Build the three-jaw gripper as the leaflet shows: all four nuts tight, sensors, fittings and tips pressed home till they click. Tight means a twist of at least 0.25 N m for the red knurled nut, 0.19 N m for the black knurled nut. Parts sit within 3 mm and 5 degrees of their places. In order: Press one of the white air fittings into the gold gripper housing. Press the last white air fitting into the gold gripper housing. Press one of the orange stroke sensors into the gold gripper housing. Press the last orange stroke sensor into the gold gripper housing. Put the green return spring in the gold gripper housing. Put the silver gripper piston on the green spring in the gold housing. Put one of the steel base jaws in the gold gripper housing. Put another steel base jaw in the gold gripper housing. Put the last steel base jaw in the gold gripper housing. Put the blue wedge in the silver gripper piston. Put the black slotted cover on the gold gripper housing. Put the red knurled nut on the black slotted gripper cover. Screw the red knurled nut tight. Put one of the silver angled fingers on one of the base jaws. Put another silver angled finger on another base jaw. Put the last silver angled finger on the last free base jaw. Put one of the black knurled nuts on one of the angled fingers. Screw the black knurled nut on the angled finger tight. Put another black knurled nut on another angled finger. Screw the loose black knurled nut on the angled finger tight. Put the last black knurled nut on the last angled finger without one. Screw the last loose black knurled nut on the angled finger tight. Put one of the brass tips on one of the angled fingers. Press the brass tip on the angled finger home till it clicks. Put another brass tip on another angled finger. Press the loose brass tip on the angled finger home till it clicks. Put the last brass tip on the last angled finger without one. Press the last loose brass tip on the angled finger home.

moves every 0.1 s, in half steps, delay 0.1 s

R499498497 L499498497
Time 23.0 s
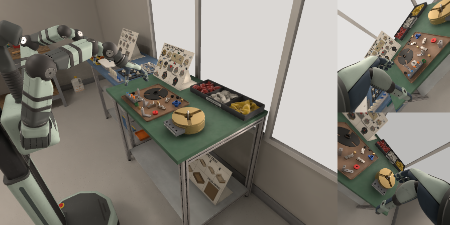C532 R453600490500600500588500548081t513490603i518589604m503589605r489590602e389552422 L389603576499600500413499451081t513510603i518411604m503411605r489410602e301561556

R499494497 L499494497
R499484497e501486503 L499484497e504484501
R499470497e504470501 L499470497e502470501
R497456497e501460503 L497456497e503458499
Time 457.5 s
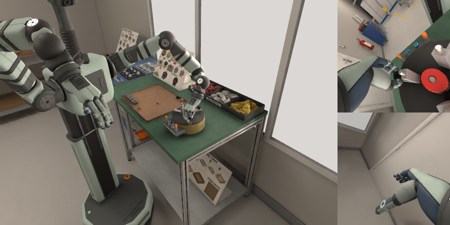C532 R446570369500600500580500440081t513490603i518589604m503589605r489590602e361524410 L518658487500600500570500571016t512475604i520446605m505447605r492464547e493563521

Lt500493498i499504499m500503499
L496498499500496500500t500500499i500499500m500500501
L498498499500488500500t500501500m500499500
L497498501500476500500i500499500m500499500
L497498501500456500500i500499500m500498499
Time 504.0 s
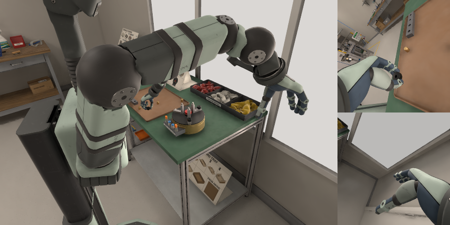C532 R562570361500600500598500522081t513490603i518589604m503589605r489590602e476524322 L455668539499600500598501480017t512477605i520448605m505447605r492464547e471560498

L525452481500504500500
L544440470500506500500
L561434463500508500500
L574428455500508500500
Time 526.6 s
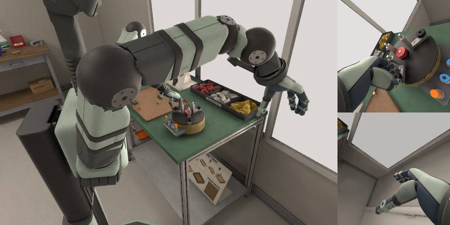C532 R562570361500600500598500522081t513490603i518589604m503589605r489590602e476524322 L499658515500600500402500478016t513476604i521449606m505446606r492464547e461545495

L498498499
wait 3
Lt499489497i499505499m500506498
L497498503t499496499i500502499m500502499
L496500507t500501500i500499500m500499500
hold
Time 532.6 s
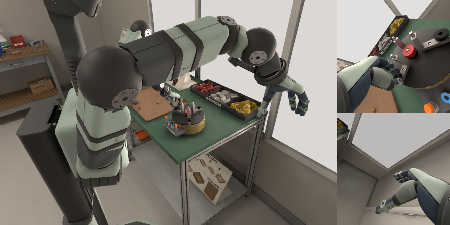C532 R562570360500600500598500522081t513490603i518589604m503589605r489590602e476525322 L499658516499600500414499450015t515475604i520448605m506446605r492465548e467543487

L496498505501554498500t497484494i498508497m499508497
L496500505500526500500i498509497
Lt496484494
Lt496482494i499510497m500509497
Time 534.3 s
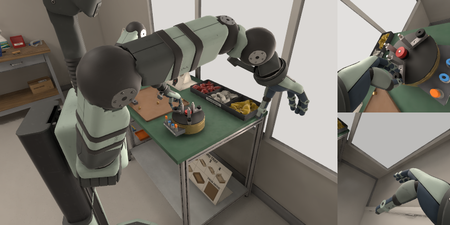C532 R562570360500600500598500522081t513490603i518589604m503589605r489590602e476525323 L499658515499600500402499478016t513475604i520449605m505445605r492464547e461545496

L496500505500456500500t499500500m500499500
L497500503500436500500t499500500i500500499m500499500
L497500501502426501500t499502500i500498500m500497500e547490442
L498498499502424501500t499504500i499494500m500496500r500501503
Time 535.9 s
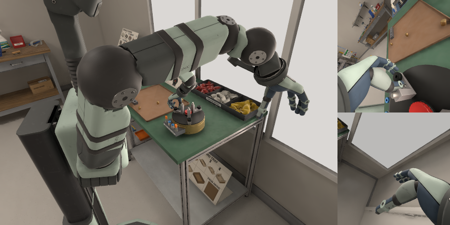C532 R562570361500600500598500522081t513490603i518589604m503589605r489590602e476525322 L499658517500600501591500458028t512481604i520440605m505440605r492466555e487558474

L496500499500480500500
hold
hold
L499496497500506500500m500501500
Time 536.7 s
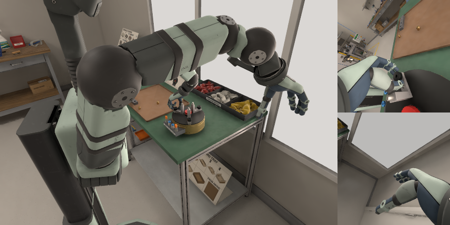C532 R562570361500600500598500522081t513490603i518589604m503589605r489590602e476524322 L499658516499600501596501473023t512479604i520443605m505444606r492466555e487560476

L498498499500560500500t500496500
L496498499500584500500t501493498i499503499m500505498r500500499
L496500499500600500500t501483495i499506498m500510497r500500497
L496500499500608500500t501476490i498510496m500513495
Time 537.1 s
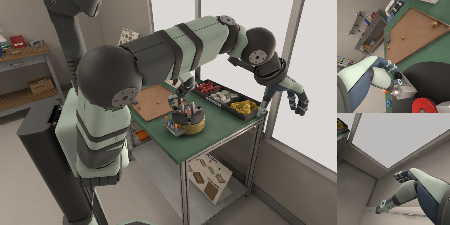C532 R562570361500600500598500522081t513490603i518589604m503589605r489590602e476524322 L499658516499600501574501433019t513477605i520447605m505445605r492466555e487554470

L496498499498610499500
L496498501498612499500t500477491i498511496m499513495r500500498e480472497
L495500503500610500500r500500498
L496498501501598498500r500500498
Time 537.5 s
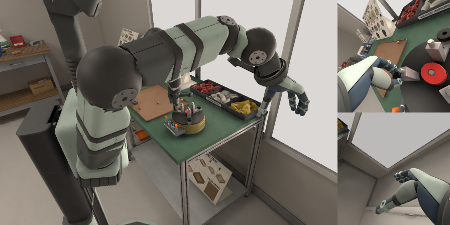C532 R562570360500600500598500522081t513490603i518589604m503589605r489590602e476525322 L499658516499600500501500400016t515475604i520447605m505446605r492466552e483547466

L495498503501586498500t499477491r500500498e461484561
L495500503500582500500
L495500503500580500500t498478491i499510497m501511495r500500498
L497500503498580499500
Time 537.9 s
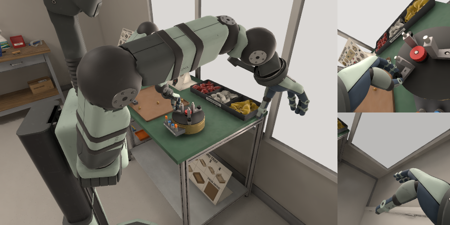C532 R562570360500600500598500522081t513490603i518589604m503589605r489590602e476525322 L499658516499600501437500422015t515475604i519447605m504447605r492466550e474543478

L496498505498578499500
L497500503500570500500t498479492i499509497r500499499
L497500503501552498500t498480492
L497498503500526500500t498480493i499508497m499512496
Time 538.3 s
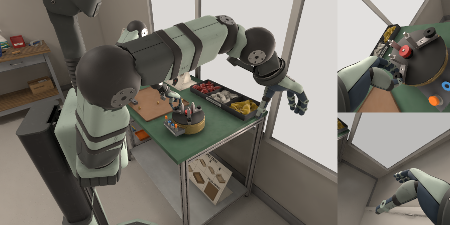C532 R562570361500600500598500522081t513490603i518589604m503589605r489590602e476525322 L499658516499600501405499468016t514475604i520448605m506446605r492466548e462544493

Lt498481493r500499499
hold
hold
Lt499490497i499503499m500506498
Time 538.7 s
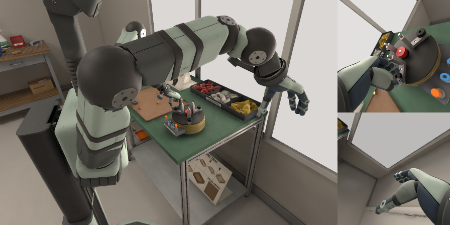C532 R562570360500600500598500522081t513490603i518589604m503589605r489590602e476525323 L499658516499600501402499479016t514475604i520448605m506446606r492464547e460545495

Lt501500500i500500501m500501500r500501501
L497500503500490500500t500501500i500499500m500499500
L497500503500476500500
L497500501500456500500t499500499i500499499m500499499
L498500499500436500500t499501500m500499500
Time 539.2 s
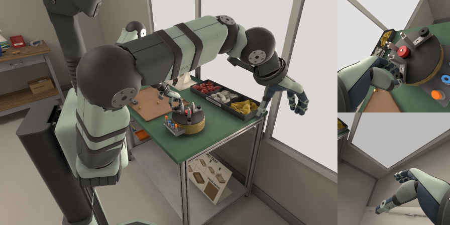C532 R562570361500600500598500522081t513490603i518589604m503589605r489590602e476525323 L499658516499600501404500471020t514477604i521446605m506444606r492465548e461545494

L499500497500426500500t499504500i500496500m500495500e550490439
L499498497500422500500t499504500i499495500r500501503
L499498497500420500500t499504500m500497499r500501505
L498498499500416500500t499501500
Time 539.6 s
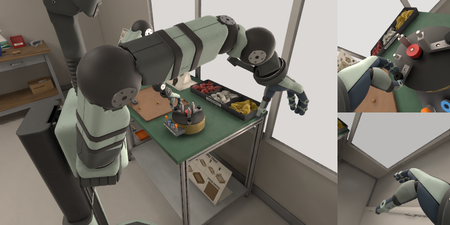C532 R562570361500600500598500522081t513490603i518589604m503589605r489590602e476525323 L499658516499600500432500427026t513480604i521442605m506441606r492466549e471542482

L498498499500412500500r500500504
L498500499500404500500m499500500r500500503
L498500499502394501500
L498500499502390501500
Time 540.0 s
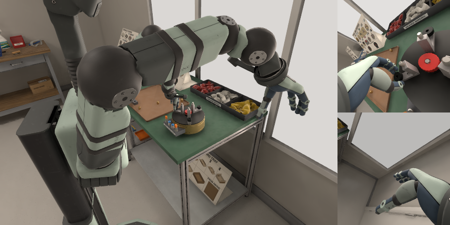C532 R562570360500600500598500522081t513490603i518589604m503589605r489590602e476525323 L499658516500600500491500400029t512482604i520440605m506440605r492466554e482546467

L498500499500388500500
L498500499500388500500
L498500499500390500500
L496500499500404500500
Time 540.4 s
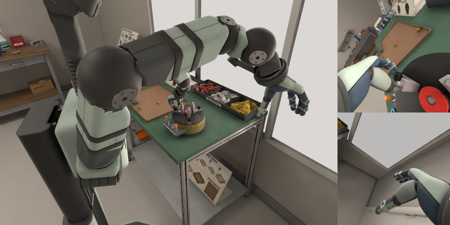C532 R562570360500600500598500522081t513490603i518589604m503589605r489590602e476525322 L499658516500600501569501427029t512482604i520440605m505440605r492466555e487553468

L496498501500420500500
L498498499498448499500
hold
hold
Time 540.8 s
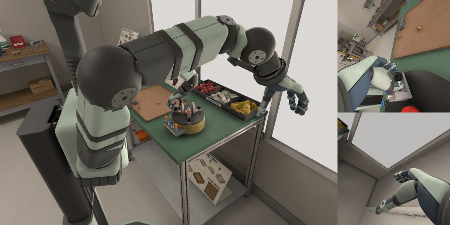C532 R562570361500600500598500522081t513490603i518589604m503589605r489590602e476525322 L499658516500600501598500478029t512481604i520440605m505440605r492466555e487560477

hold
L496500499502504501500t500499500m500501500
L496502501502508501500t500496500i500504500m500505500
L496500501500518500500i500507500
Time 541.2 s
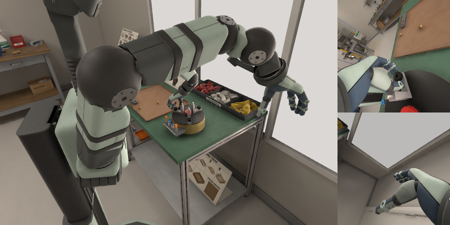C532 R562570360500600500598500522081t513490603i518589604m503589605r489590602e476525322 L499658516500600501598501479029t512481604i520440605m505440605r492466555e487560477

L497498501500528500500t500496500i500503500m500505500
L498498499500542500500t500496500i500504500m500505500
L496500499500560500500t501500500i500500501m501500500
L496500499500582500500t501491498i499504499m500504498r500500499
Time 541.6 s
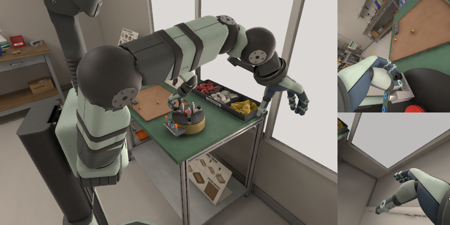C532 R562570361500600500598500522081t513490603i518589604m503589605r489590602e476525322 L499658517499600501591501458020t512478604i520445605m505445605r492466555e487558474

L496498499500600500500t501482494i499507497m500507496r500500498
L496498499500610500500t500475491i498511496m499511495
L496498501500612500500t500477491i499509497r500500497
L495498503499610502500t499477491i499509497m500511495
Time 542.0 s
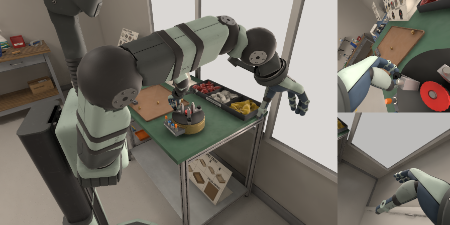C532 R562570360500600500598500522081t513490603i518589604m503589605r489590602e476525322 L499658516500600501541501409016t515476604i519448604m505446604r492466554e485550466

L495498503499608502500r500500498
L493498502500598500500i499510497r500500498e470480539
L494498504501586498500r500500498
L494498504500580500500e453488571
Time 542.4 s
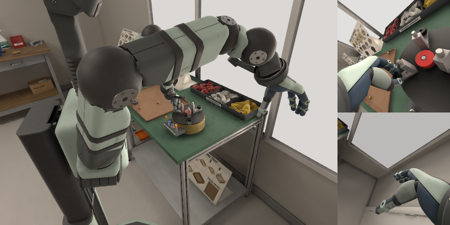C532 R562570360500600500598500522081t513490603i518589604m503589605r489590602e476525322 L499658516499600501464500407015t515475604i520448604m506446604r492466551e480545470

L494498504500578500500t498478492i498509497r500500498
L494498504500578500500
L496498505500576500500
L496498505500570500500r500499499
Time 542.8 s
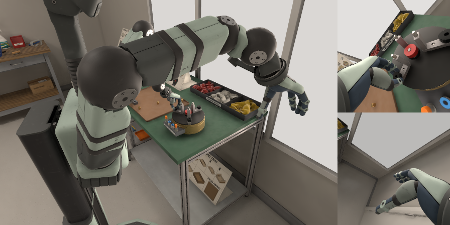C532 R562570360500600500598500522081t513490603i518589604m503589605r489590602e476525322 L499658516499600501418499443015t515475604i520448605m506446604r492466549e468543486

L496498505500554500500
L496498505501528498500
Lt497479492r499499499
hold
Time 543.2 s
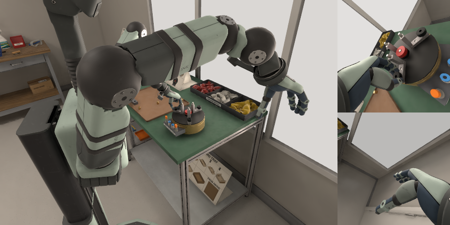C532 R562570361500600500598500522081t513490603i518589604m503589605r489590602e476525322 L499658516499600501402499478015t515475604i520447605m506446605r492465548e461545495

hold
L498498499
hold
L497498501
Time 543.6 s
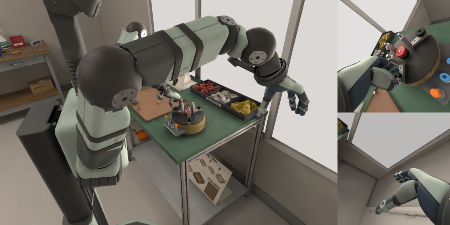C532 R562570360500600500598500522081t513490603i518589604m503589605r489590602e476525323 L499658515499600502402500478015t514475604i520448605m506445605r491465547e461545495

hold
L498498499
hold
hold
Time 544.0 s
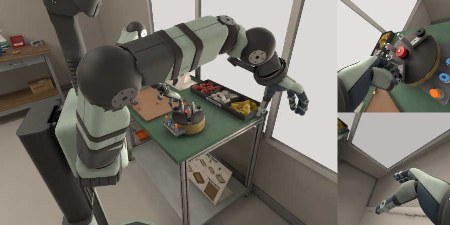C532 R562570361500600500598500522081t513490603i518589604m503589605r489590602e476525323 L499658515499600501402500478015t512474604i520448605m506445605r491465547e461545495

hold
L496498505t500484494i499506498m499510496r500499500
L496498507500498500500t500494498i500502499m500504499r500499500
L497498508500488500500t500501500i500499500m500499500r500501500
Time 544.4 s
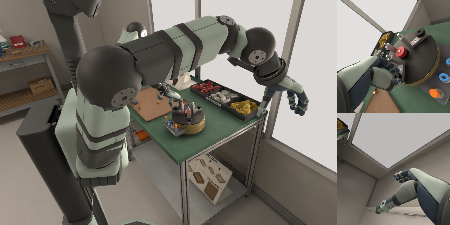C532 R562570361500600500598500522081t513490603i518589604m503589605r489590602e476525323 L499658515499600501402500478016t512475604i520448605m506445605r491464547e461545495

L497498508500476500500r500501500
L496498505500456500500t499500500m500499500
L497500503500438500500t499500500i500499500m500499500
L498500499502428501500t499502500i499498500m500497500e548490438
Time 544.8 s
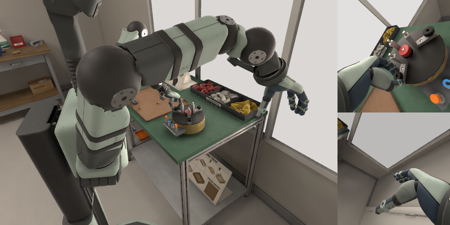C532 R562570361500600500598500522081t513490603i518589604m503589605r489590602e476525323 L499658516499600501408500460020t513477604i520445605m506444605r491465547e463544492

L497500497502422501500t499503500i499497500m500497500
L499498497500420500500t499502499m500498500
L499498497500416500500t500502500i500499500r500500501
L499498497501412498500i500499500r500501504
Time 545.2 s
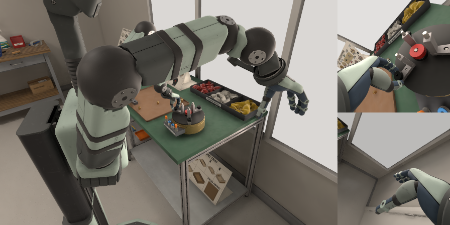C532 R562570361500600500598500522081t513490603i518589604m503589605r489590602e476525323 L499658517499600501444500417026t512480604i520443605m506441605r491465547e475543477

L498500499501404498500
L498500499500394500500t501500500i500499500r500501505
L498500499502390501500i500499500r501500504
L498500499502388501500r501500504
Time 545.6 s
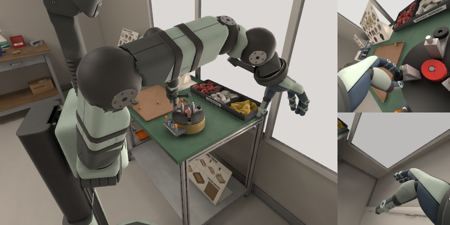C532 R562570360500600500598500522081t513490603i518589604m503589605r489590602e476525323 L499658516500600501513501401027t512481604i520442605m506441605r491466551e484548465

L498500499500390500500m499499500
L496500499500390500500
L496500499500404500500
L496500499500420500500
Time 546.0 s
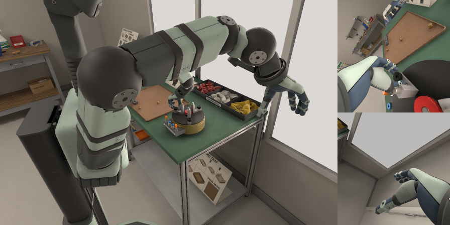C532 R562570360500600500598500522081t513490603i518589604m503589605r489590602e476525322 L499658516499600502583502444028t512481604i520441605m505440605r492466555e487556471

L498500499498450499500
L498500499498482499500
hold
hold
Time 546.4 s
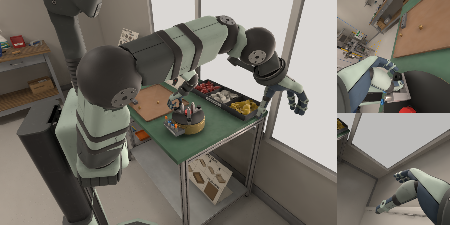C532 R562570361500600500598500522081t513490603i518589604m503589605r489590602e476525322 L499658516499600501598501480028t512481604i520441605m505440605r492466555e487561477

hold
L496498499500504500500t500499500i500501500m500501500
L498496499500508500500t500496500i500504500m500505500
L498496499500516500500
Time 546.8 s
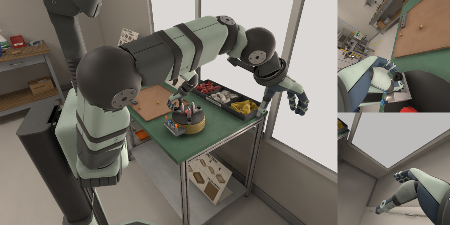C532 R562570361500600500598500522081t513490603i518589604m503589605r489590602e476525322 L499658516499600501598501478027t512481604i520441605m505440605r492466555e487560477

L498498499500528500500t500496500i500504500m500505500
L496500499500544500500t500501500i500504500m500505500
L497498497500560500500t500497500i500501500m500501500
L496498499500582500500t501487497i499504499m500505498r500500499
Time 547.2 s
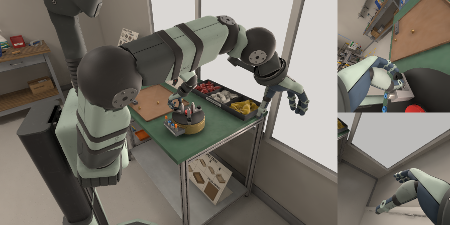C532 R562570361500600500598500522081t513490603i518589604m503589605r489590602e476525322 L499658516499600501591501458020t513478604i520446605m505446605r492466555e487558474

L498498499500602500500t502477492i499508497m500508496r500500497
L496498499500608500500t501476491i499510496m500510495
L496498501500610500500t500476491i499512496m500512495
L495498503500612500500r500500498
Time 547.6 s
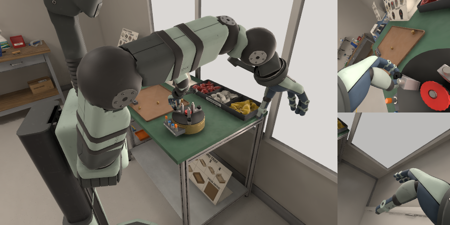C532 R562570360500600500598500522081t513490603i518589604m503589605r489590602e476525322 L499658516499600501532501405016t515475604i520447605m505446605r492466552e484548465

L495498503500608500500r500500498
L496498501500598500500r500500498e472482539
L495500503500586500500
L495500503500580500500t500478492i498510497r500500498e455490571
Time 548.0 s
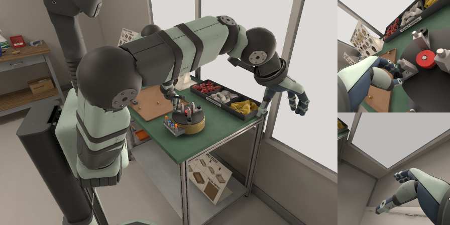C532 R562570360500600500598500522081t513490603i518589604m503589605r489590602e476525322 L499658516499600501464501407016t514476604i521448605m506447605r492466551e480545470

L495498503500578500500
L497498503500578500500t499479492i498509497m499511496r500499498
L497500503498576499500t499480493m499510496
L497500503498572499500
